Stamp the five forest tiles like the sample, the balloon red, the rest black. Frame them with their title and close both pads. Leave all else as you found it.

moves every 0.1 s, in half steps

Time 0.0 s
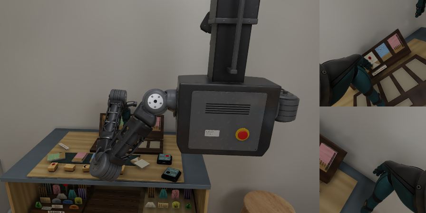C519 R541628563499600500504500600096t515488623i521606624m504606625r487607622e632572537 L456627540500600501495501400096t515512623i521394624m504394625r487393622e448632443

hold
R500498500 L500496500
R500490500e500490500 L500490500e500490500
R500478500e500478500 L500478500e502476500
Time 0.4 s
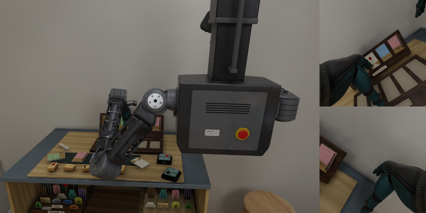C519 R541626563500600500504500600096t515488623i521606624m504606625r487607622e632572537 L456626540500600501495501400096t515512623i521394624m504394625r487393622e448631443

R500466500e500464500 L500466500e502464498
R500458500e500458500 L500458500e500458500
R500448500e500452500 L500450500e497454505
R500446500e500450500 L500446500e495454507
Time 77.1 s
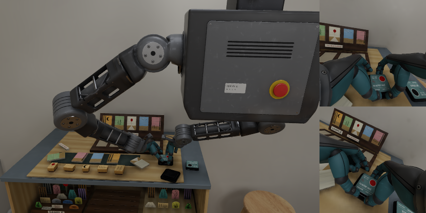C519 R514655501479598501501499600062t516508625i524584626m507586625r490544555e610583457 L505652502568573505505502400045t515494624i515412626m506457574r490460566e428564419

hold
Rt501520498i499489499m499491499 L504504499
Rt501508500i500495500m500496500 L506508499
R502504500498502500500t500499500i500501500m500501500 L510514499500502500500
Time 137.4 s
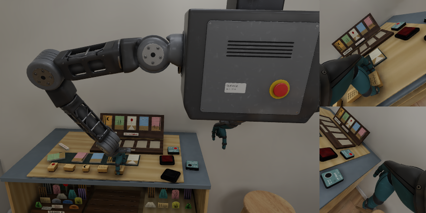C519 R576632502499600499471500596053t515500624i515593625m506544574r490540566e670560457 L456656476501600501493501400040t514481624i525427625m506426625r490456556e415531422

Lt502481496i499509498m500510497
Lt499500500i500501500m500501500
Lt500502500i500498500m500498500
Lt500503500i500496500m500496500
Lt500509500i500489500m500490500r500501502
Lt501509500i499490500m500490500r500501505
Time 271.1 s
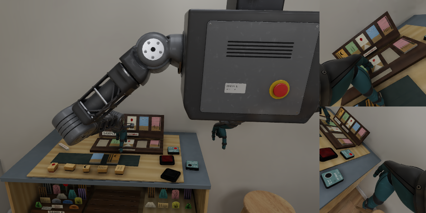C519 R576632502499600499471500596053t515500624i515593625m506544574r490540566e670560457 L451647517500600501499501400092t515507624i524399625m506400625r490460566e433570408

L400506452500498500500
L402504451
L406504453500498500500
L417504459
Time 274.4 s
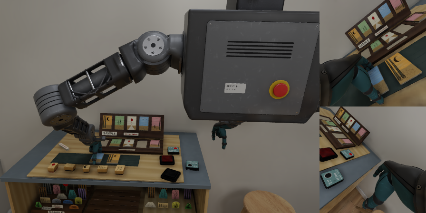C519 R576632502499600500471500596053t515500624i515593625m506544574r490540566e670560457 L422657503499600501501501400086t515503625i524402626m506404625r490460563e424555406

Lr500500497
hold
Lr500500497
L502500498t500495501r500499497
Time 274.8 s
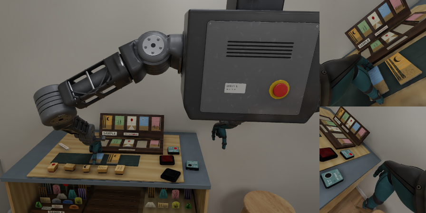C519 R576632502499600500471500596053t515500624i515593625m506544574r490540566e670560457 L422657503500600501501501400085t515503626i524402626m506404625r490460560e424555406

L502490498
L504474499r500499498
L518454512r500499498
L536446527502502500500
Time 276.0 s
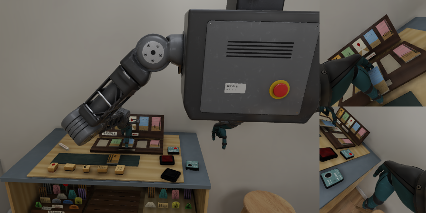C519 R576632502499600500471500596053t515500624i515593625m506544574r490540566e670560457 L462646528500600501499501400082t515502626i524403627m506406625r490457555e438575416

L591500560502502500500
L583504555500502500500
L565508543500502500500
L547514530
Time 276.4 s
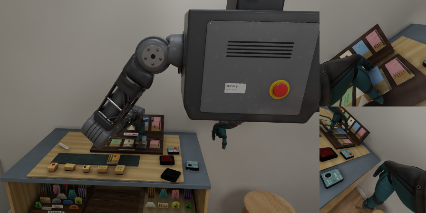C519 R576632502499600500471500596053t515500624i515593625m506544574r490540566e670560457 L478647539500600501497501400082t515502626i524403627m506406625r490457555e449584427

L524518515
L509518505
L500512500
L500506498
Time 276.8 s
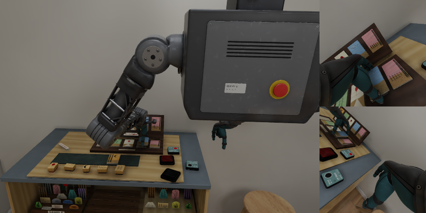C519 R576632502499600499471500596053t515500624i515593625m506544574r490540566e670560457 L480650540500600501497501400082t515502626i524403627m506406625r490457555e453585429

hold
hold
hold
L492506501500504500500
L484512502
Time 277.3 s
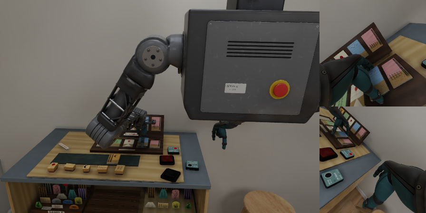C519 R576632502499600499471500596053t515500624i515593625m506544574r490540566e670560457 L479651540500600501496501400082t515502626i524403627m506406625r490457555e452585429

L484514502500504500500
L492512501
L498510500
hold
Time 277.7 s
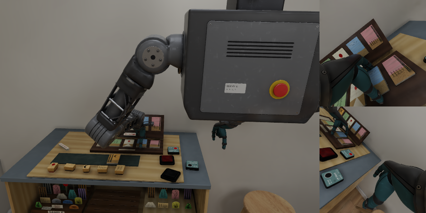C519 R576632502499600499471500596053t515500624i515593625m506544574r490540566e670560457 L477653540500600501495501400082t515502626i524403627m506406625r490457555e452585430

L500502502
hold
hold
Lm500503501
hold
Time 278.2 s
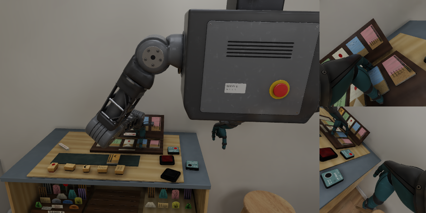C519 R576632502499600499471500596053t515500624i515593625m506544574r490540566e670560457 L477653540500600501495501400082t515502626i524403627m506406625r490457555e452585430

Lm500504500
Lt499497501m500503500
Lt500499500m500501500
Lt500499500i500501500m500499500
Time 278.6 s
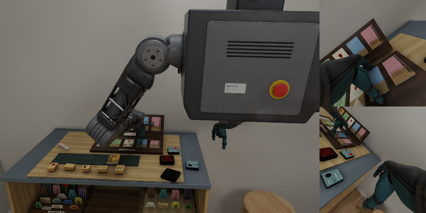C519 R576632502499600499471500596053t515500624i515593625m506544574r490540566e670560457 L477653540500600501495501400083t514502626i524403627m506406626r490457555e452585430

Lt500499500
L500496500i500501500
L502486500m500501500
L506476499
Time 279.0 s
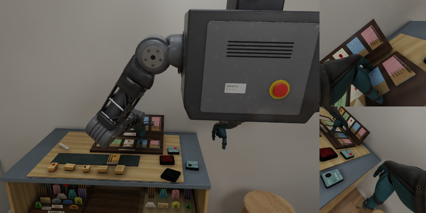C519 R576632502499600499471500596053t515500624i515593625m506544574r490540566e670560457 L478652540500600501495501400082t514501626i524405627m506405626r490457555e452585430

L526470498t500501500i500498500m500495500r500501504
L550470499500498500500t501503499i500497499r500503506
L566482499t501504499i500497499r500502508
L566496499i500497499
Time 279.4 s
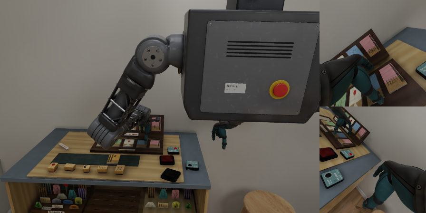C519 R576632502499600499471500596053t515500624i515593625m506544574r490540566e670560457 L486647540500600501496501400088t515504625i524402626m506400626r490460561e454586430

L548504497t500503499r500500504
L530504498
L514502500t500501500r500500502
L506502501500498500500
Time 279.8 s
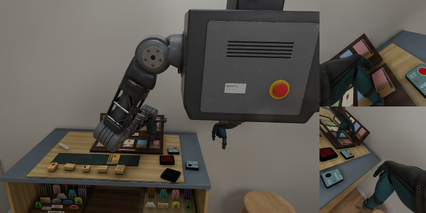C519 R576632502499600499471500596053t515500624i515593625m506544574r490540566e670560457 L493647539500600501496501400092t515507624i524400626m506400626r490460565e458589430

hold
hold
L504506497
L510514497
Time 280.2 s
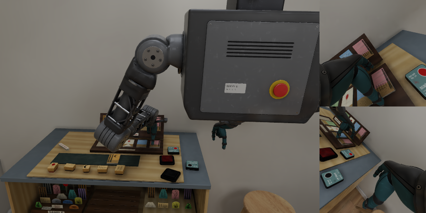C519 R576632502499600499471500596053t515500624i515593625m506544574r490540566e670560457 L494648539500600501497501400092t515507625i524400626m506400626r490460566e459589430

L516524496
L514528498
L508522503
L503514508
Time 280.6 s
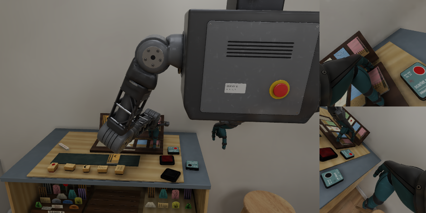C519 R576632502499600499471500596053t515500624i515593625m506544574r490540566e670560457 L496653539500600501497501400092t515506625i524400626m506400626r490460566e462590430

L499506510
L499502506
hold
Lm500499500
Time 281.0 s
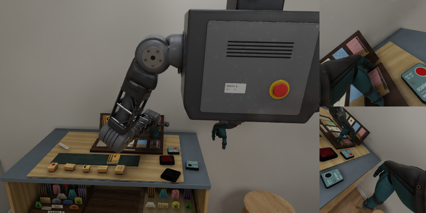C519 R576632502499600499471500596053t515500624i515593625m506544574r490540566e670560457 L496653540500600502497502400091t515506625i524400626m506400625r490460566e463590431

L500502500498500500500
hold
L500500502
L500498500
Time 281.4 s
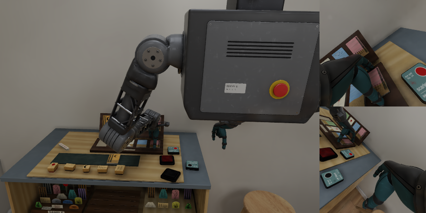C519 R576632502499600499471500596053t515500624i515593625m506544574r490540566e670560457 L496654540500600501497501400092t515507625i524400626m506400625r490460566e463590432

L500488500t500491502i500504501m500505500r500500499
L495476497t500481502i499509501m500509500r500500497
L482466488t500501500i500499500m501500500r500501500
L462464473t500507498i500497499m500497500r500500501
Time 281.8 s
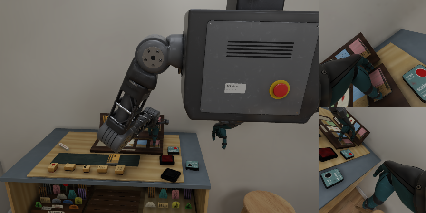C519 R576632502499600499471500596053t515500624i515593625m506544574r490540566e670560457 L495649539500600501497501400074t515495627i523405627m506406625r490460564e460589430

L439474456m500495500
L423490444500498500500e435468445
L416502437
L414504438
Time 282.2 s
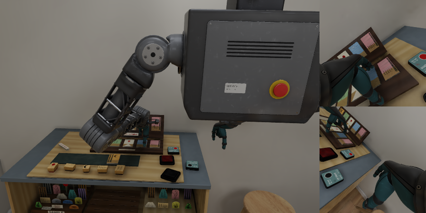C519 R576632502499600499471500596053t515500624i515593625m506544574r490540566e670560457 L481646529500600501497501400089t515505624i524401626m506401625r490460566e448583420

L414506438
L416506439500498500500
L416506439
L416506439
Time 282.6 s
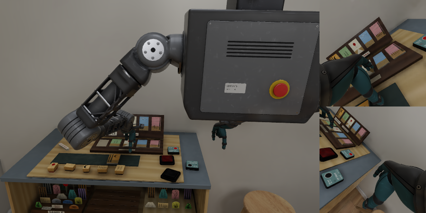C519 R576632502499600499471500596053t515500624i515593625m506544574r490540566e670560457 L463647516500600501498501400090t515505624i524401626m506401625r490460566e437573408

L416506439
L421506443500498500500
L432504451
L446504461
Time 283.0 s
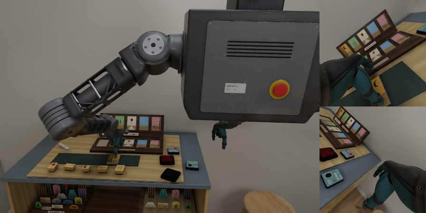C519 R576632502499600499471500596053t515500624i515593625m506544574r490540566e670560457 L447649505500600501499501400090t515505624i524401626m506401625r490460566e429562400

L464502475
L480502485
L491500493
hold
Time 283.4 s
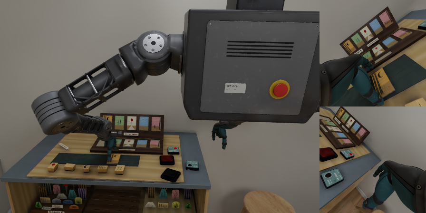C519 R576632502499600499471500596053t515500624i515593625m506544574r490540566e670560457 L441649501500600501499501400090t515505624i524401626m506401625r490460566e427557398

L500502498
hold
hold
hold
L506506501
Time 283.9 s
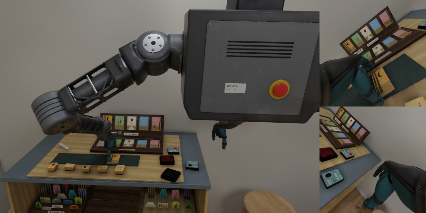C519 R576632502499600499471500596053t515500624i515593625m506544574r490540566e670560457 L441649501500600501499501400090t515505624i524401626m506401625r490460566e427557398

L514514502
L518526501
L512532502500498500500
L506530501
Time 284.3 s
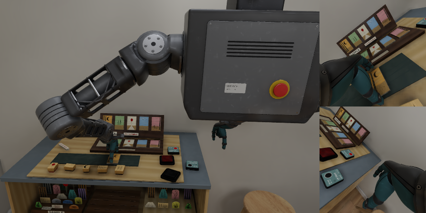C519 R576632502499600499471500596053t515500624i515593625m506544574r490540566e670560457 L444654501500600501500501400090t515505624i524401626m506401625r490460566e430562398

L502522500
L500512500
hold
hold
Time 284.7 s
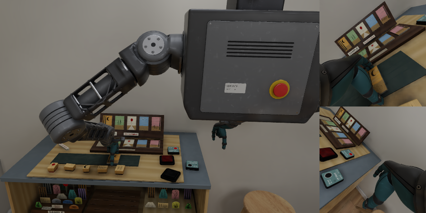C519 R576632502499600499471500596053t515500624i515593625m506544574r490540566e670560457 L444657502500600501500501400085t515503624i524403626m506402625r490460566e431564399

hold
Lt500495500i500504500m500505500
hold
Lt500495500i500504500
Lt500495500i500504500m500505500
Lt500498500i500501500m500501500
Lt500494501i500502500m500503500r500500499
Lt500490501i500504501m500505500r500500497
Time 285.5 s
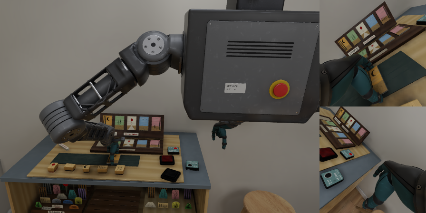C519 R576632502499600499471500596053t515500624i515593625m506544574r490540566e670560457 L444657502500600501500501400082t515501624i524405625m506404625r490460566e431564399

hold
Li500506501m500506500r500500497
Lr500500497
hold
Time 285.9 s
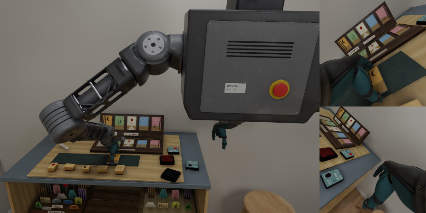C519 R576632502499600499471500596053t515500624i515593625m506544574r490540566e670560457 L444657502500600501500501400080t515500624i524405626m507404625r490460562e431564399

Lr500500497
hold
Lt501491501r500499497
L500494498
L500480498
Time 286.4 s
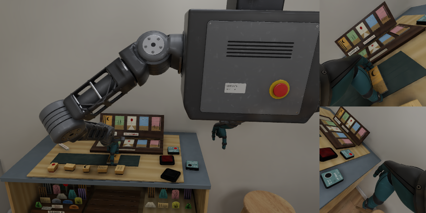C519 R576632502499600499471500596053t515500624i515593625m506544574r490540566e670560457 L444656501500600501500501400080t515500625i524405626m507404625r490459558e431564399

L494462511r500499498
L484448533
L470452559
L457470583500502500500
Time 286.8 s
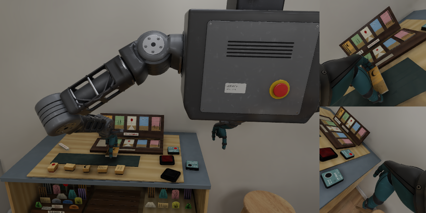C519 R576632502499600499471500596053t515500624i515593625m506544574r490540566e670560457 L441648507500600501500501400080t515500625i524405626m507405625r490458556e427559403

L447486597
L442494603
L444498599
L449502594500502500500
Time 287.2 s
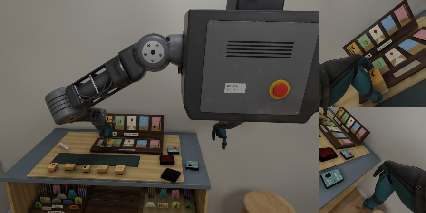C519 R576632502499600500471500596053t515500624i515593625m506544574r490540566e670560457 L430646528500600501499501400080t515500625i524405626m507405625r490458556e426560421

L457506581
L467510565
L481516539
L492518517
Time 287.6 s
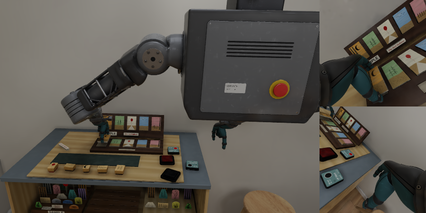C519 R576632502499600500471500596053t515500624i515593625m506544574r490540566e670560457 L423648541501600501498501400080t515500625i524405626m507405625r490458556e432565435

L498516502
L498508500
L498504500
L500502500
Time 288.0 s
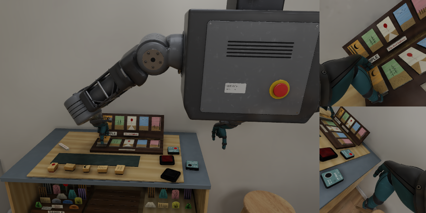C519 R576632502499600499471500596053t515500624i515593625m506544574r490540566e670560457 L423650542500600501498501400080t515500625i524405626m507405625r490458556e433566436

hold
hold
hold
L492506499500502500500
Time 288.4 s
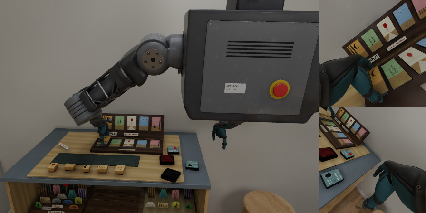C519 R576632502499600499471500596053t515500624i515593625m506544574r490540566e670560457 L423650542500600501498501400080t515500625i524405626m507405625r490458556e434567436

L488512500
L490514499
L496512501
L498508500
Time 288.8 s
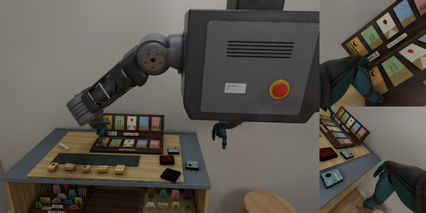C519 R576632502499600499471500596053t515500624i515593625m506544574r490540566e670560457 L421653542500600501497501400080t515500625i524405626m507405625r490458556e435568437

L498504500
hold
hold
L500500500500502500500
hold
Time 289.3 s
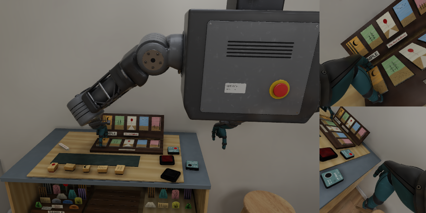C519 R576632502499600499471500596053t515500624i515593625m506544574r490540566e670560457 L421653542500600501497501400080t515500625i524405626m507405625r490458556e435568437

hold
hold
L500500502
L498500502
L498500502
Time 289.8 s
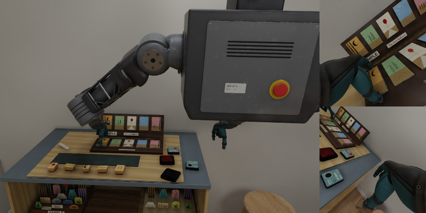C519 R576632502499600499471500596053t515500624i515593625m506544574r490540566e670560457 L421653542500600501496501400080t515500625i524405626m507405625r490458556e435568438

hold
hold
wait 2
L502500500500498500500
L502500498
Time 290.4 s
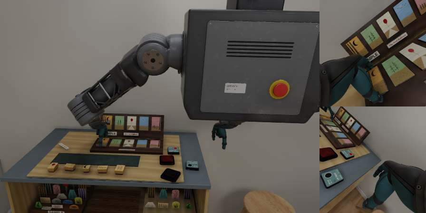C519 R576632502499600499471500596053t515500624i515593625m506544574r490540566e670560457 L421653542500600501497501400080t515500625i524405626m507405625r490458556e435568438

hold
hold
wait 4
L498500502500498500500
hold
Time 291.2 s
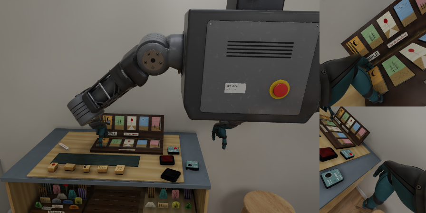C519 R576632502499600499471500596053t515500624i515593625m506544574r490540566e670560457 L421653542500600501498501400080t515500625i524405626m507405625r490458556e435568438

hold
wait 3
Lt500495500i499502500m500502500
Lt500501500i500501500m500501500
Lt500502500i500498500m500498500
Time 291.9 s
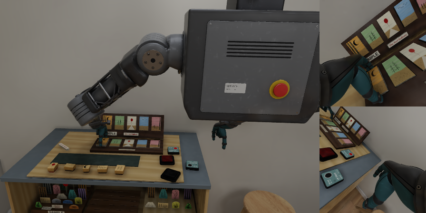C519 R576632502499600499471500596053t515500624i515593625m506544574r490540566e670560457 L421654542500600501498501400082t515502624i524405625m507405625r490458556e435568438

Lt500504500i500496500m500495500
Lt500503500i500495500m500495500
Lt500503500i500497500r500501502
Lt500502500r500501505
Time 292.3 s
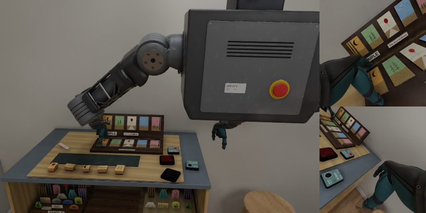C519 R576632502499600499471500596053t515500624i515593625m506544574r490540566e670560457 L421653542500600501498501400091t515506624i524400625m507400625r490458557e435568438

Lr500501506
L500498500r500501506
Lr500501505
L500492500
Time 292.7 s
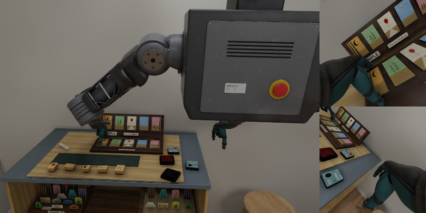C519 R576632502499600499471500596053t515500624i515593625m506544574r490540566e670560457 L421653542500600501498501400092t515507624i524400625m507400625r490460564e435568438

L502484500r500500502
L500464500
L500440500
L498420502
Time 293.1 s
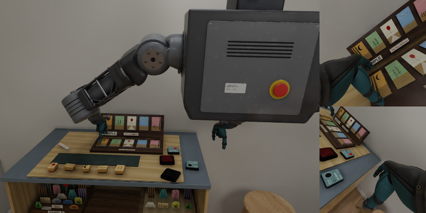C519 R576632502499600499471500596053t515500624i515593625m506544574r490540566e670560457 L421646542500600501498501400092t515507624i524400625m507400625r490460566e432565435

L500412502
L500416500
L502428500
L500448500
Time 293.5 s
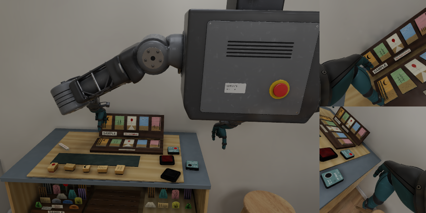C519 R576632502499600499471500596053t515500624i515593625m506544574r490540566e670560457 L421628542500600501498501400092t515507624i524400625m507400625r490460566e425556431

L500466502
L500482500
hold
L500498500
